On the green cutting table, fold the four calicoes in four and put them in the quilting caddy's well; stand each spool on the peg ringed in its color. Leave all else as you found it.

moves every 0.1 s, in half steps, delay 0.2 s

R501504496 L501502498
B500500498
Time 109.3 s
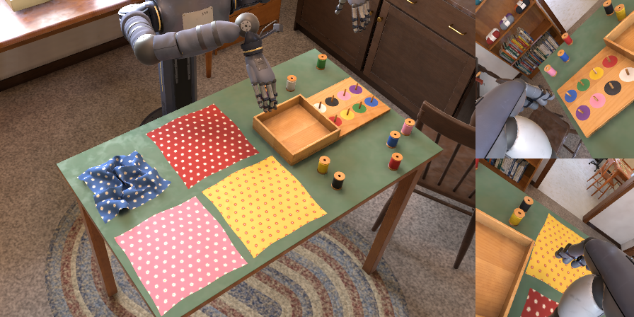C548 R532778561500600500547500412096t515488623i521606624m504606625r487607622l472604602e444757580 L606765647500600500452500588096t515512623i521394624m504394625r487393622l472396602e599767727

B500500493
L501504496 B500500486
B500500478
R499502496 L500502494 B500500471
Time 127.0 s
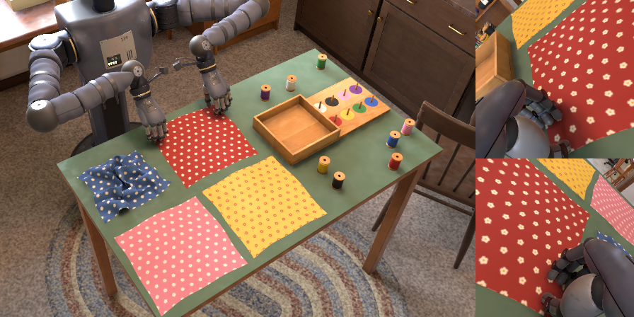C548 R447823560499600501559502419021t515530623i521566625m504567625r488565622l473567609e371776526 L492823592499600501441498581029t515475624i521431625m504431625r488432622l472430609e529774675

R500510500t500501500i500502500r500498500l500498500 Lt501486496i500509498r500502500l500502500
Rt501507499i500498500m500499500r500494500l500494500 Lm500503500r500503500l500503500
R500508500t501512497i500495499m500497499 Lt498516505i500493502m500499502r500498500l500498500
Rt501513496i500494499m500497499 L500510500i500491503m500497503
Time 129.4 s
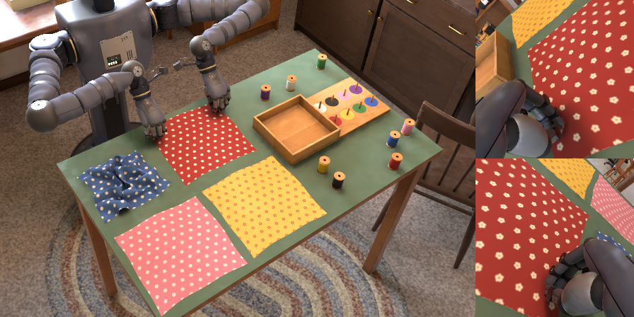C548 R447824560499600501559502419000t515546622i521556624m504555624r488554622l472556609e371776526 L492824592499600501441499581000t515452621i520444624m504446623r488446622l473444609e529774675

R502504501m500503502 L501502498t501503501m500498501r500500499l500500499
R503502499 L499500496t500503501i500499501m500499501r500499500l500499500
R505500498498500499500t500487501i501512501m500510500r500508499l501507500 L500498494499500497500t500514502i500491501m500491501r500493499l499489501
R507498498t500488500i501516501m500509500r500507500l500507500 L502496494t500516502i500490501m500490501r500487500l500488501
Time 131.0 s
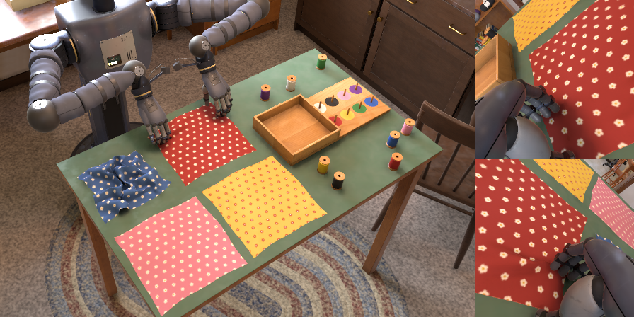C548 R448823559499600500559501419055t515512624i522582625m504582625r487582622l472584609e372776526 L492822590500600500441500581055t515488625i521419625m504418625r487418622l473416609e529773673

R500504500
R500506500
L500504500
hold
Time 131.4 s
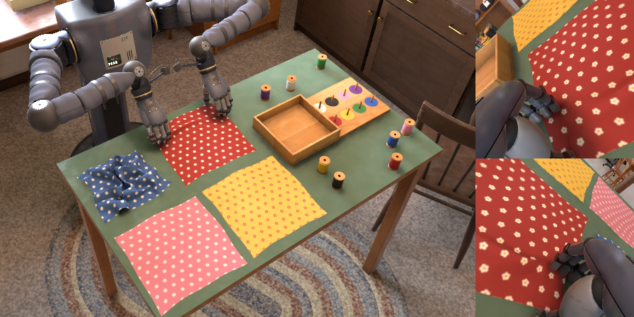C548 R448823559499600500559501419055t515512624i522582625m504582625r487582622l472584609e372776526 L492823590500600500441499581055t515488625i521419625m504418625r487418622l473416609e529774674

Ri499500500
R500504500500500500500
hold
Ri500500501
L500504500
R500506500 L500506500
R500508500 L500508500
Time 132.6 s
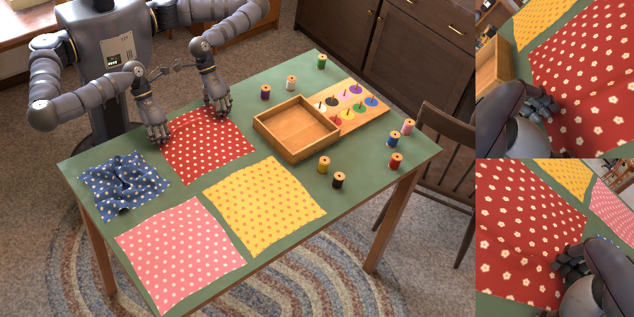C548 R448823559500600500559500419055t515512624i521582626m504582625r487582622l472584609e372776526 L492823590500600500441500581055t515488625i521419625m504418625r487418622l473416609e529774674

Lt500500499
R500508500m500500501
hold
Ri501500500
R501504498500500500500 Lt500500501
R501500498
R501496498
R506492496i499500500
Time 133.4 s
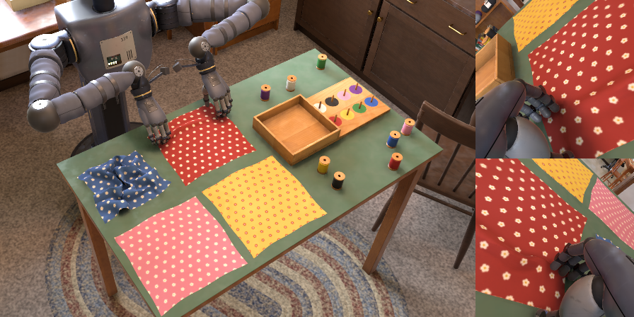C548 R448823559500600499559499419055t515512624i522582625m504582626r487582622l472584609e372776526 L492823590500600500441501581055t515488624i521419625m504418625r487418622l473416609e529774674

R511494491m500500499 Lm500500501
R515498486502500501500 Li499499500
R517502482
R515506482 Li500499500
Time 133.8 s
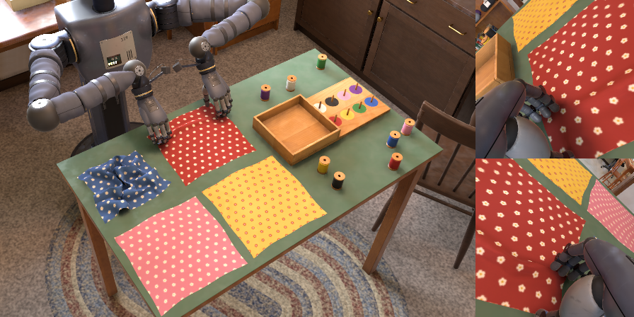C548 R449822558500600499559499419055t515512624i521582625m504582626r487582622l472584609e372775526 L492823590500600500441500581055t515488625i521418625m504418625r487418622l473416609e529774673

R508512488 Li501500500
R504514495
R503512499 Lt500499499
R503508499
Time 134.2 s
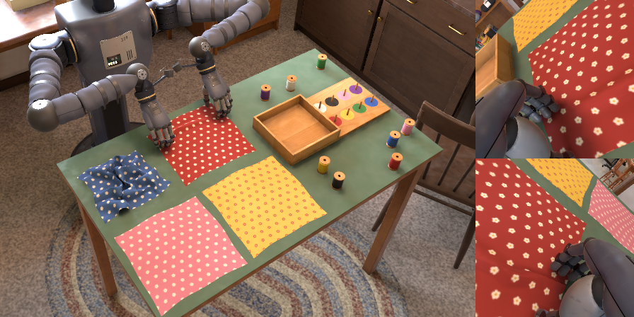C548 R452822555500600500559500419055t515512624i521582625m504582625r487582622l472584609e372776526 L492823590500600500441500581055t515489625i521418625m504419625r487418622l473416609e529774673

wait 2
Lm500499500
R500506500m500501501 Lt500501501
R500508500
Li500501500m500499501
hold
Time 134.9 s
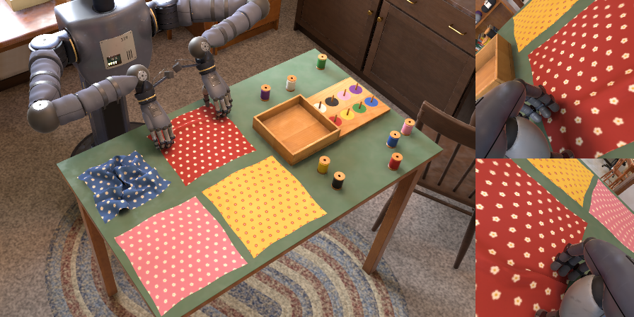C548 R452823555500600500559500419055t515511624i521582625m504582625r487582622l472584609e372776526 L492823590501600500441501581055t515488624i521418625m504418625r487418622l473416609e529774673

hold
Rt500501500r500497500l500496500 Lt500500499r500503500l500504500
R501510498t501509499i500496500m500498500r500494500l500494500 Lt500493499i500504500m500502500r500506500l500506500
Rt501517498i500492500m500496499r500495500 Lt501486498i500507499m500504499
Rt501521497i500489499m500494499r500496500l500497500 Lt501484498i500509499m500505499l500503500
R500508500t501516497i500490499m500493499r500496500l500496500 Lt501487498i500508499m500506499r500503500l500503500
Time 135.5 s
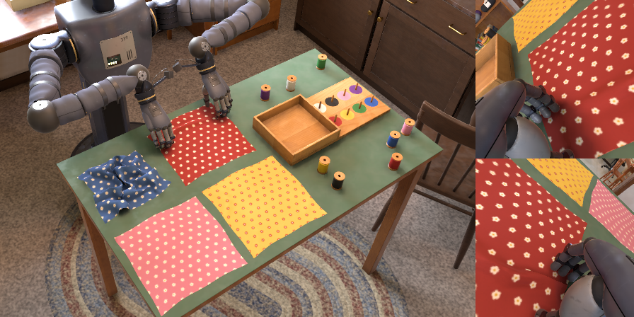C548 R452823555500600500559500419055t515512624i521582625m504582625r487580622l472582609e372776526 L492823590500600500441500581054t515487624i521418625m504418625r488419622l473418609e529774673

Rt500507499m500494500r500494500l500494500 Lt500495500m500505500r500505500l500505500
R499508502t500500501i500496500r500495500 L499510502t500500501
Rt499494502i500500501m500499501r500499500l500499500 Lt499505502i500501501m500501501r500502500l500501500
Rt499489502i500504501m500502501r500503500l500503500 Lt499509501i500498501m500499501r500497500l500497500
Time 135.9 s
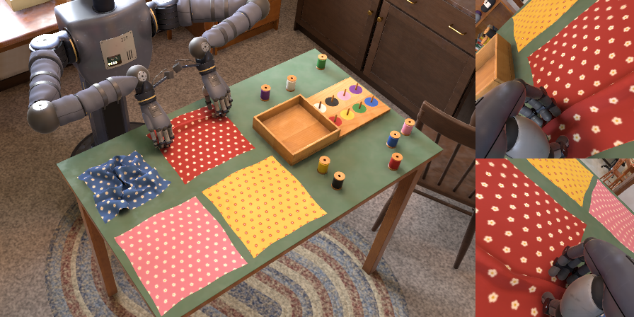C548 R452824555500600500559500419024t516533621i521570624m504574624r488573622l472575609e372776526 L492824590500600500441500581029t516470622i521427624m504425624r488426622l473424609e529774673

R499510502t499487502i500506501m500503501r500505500l500505500 Lt499511501i500497501m500498501r500496500l500496500
Rt500489502i501506501m500503501r500504500 Lt499510501i500496501r500496500
Rt500490501i501506501m500503501 Lt500508501m500498501l500498500
R503510499t500490501i501505501m500503501 Lt500507501i500496501
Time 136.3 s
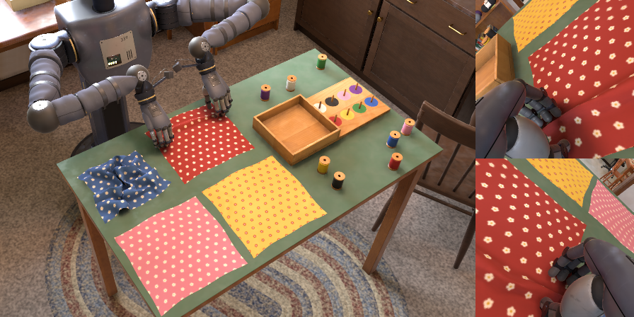C548 R452824555501600500559499419032t515525623i521571625m504573625r487574622l472576609e372776526 L492824590500600500441501581035t515476623i521427625m504426625r487425622l473423609e529774673

Rt500491501
R500510500t500499500i500501500m500501500r500496500l500496500 L502510501t501500500i500499500r500505500l500504500
R500508500t501507500i500497500m500499500r500494500l500494500 Lt501493500i500503500m500501500r500507500l500507500
Rt501513498i500494499m500497499 Lt501487498i500506499m500503499
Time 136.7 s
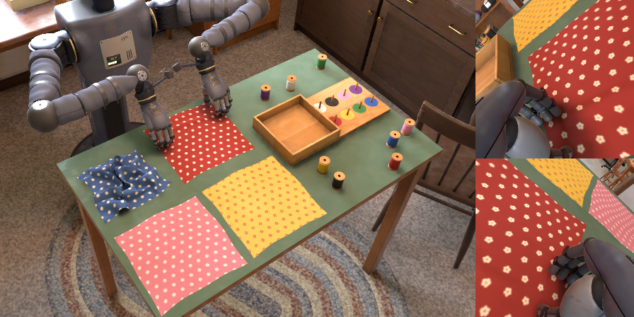C548 R452823555500600500559500419043t515517624i521575626m504575625r487576622l472578609e372776526 L492823590500600500441500581043t515483624i521425626m504425625r487424622l473422609e529774673

Rt501518496i500491498m500495499r500497500 Lt501482497i500509499m500504499
Rt501518496i499490498m500494499r500498500l500498500 Lt501483496i500510498m500506499r500502500l500502500
Rt501510498r500497500l500497500 Lr500503500l500503500
Rm500497500r500497500l500496500 Lt499510503i500497501m500501501r500499500l500499500
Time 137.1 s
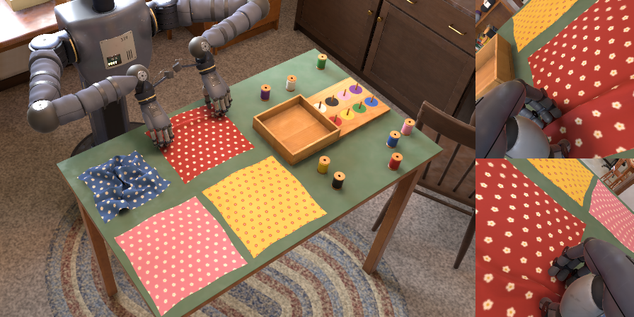C548 R452824555500600500559500419032t515526623i521572625m504574625r487570622l472572609e372776526 L492823590500600500441500581032t515475624i521429625m504427625r487430622l472428609e529774674

R500508500t500500501m500497501r500496500l501496500 L499510502i500493502
Rt499496502i501500501m500498501r500496500l501496500 Lt499512503i500492502
Rt499495502i501501501 Lt500507501m500499501
Rt499495502r500497500l500497500 L502512501t500507501i500495501m500499501
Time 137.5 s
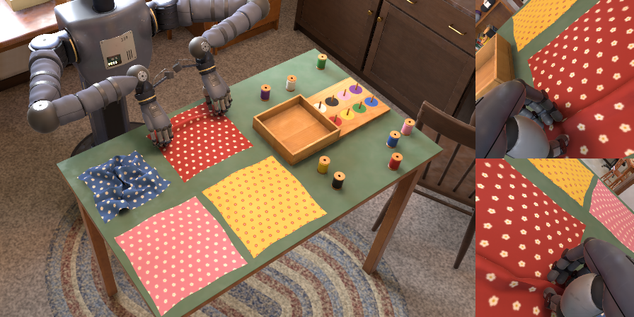C548 R452824555500600500559500419012t516539621i520563623m504568624r488567622l472568609e372777526 L492824590500600500441500581023t515470623i521434624m504431625r487431622l472429609e529774674

Rt500496501i500501501 Lt500507501i500495501
Rt500495501r500498500 Lt500507501i500495501m500498501
Ri500501501m500500501l500499500
Ri500502501r500499500 Lt500506501
Rt500497501 Lt500506501i501495501
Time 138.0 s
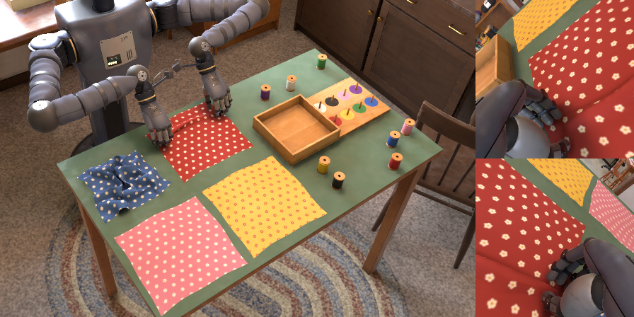C548 R452824555500600500559500419015t516535623i521563624m504566624r488562622l473564609e372777526 L492823590500600500441500581028t515474624i521431625m504431625r487430622l472428609e529774674

hold
Lm500497501
R500506500t499497501r500501500l500501500 L502508501
R501502498500500500500t499496501i500503500r500504500l500504500 L503504499t499506501i500496501
R503496497r500505500l500505500 L506496496500500500500
R504488495t500492500i500506500m500504500r500508500l500508500 L510488491t500507500i500492501m500493501r500495500l500495500
R505482491t500485500i500513500m500512500r500513500l500514500 L513484487498500499500t500509499i500489499m500488499r500489500l501490500
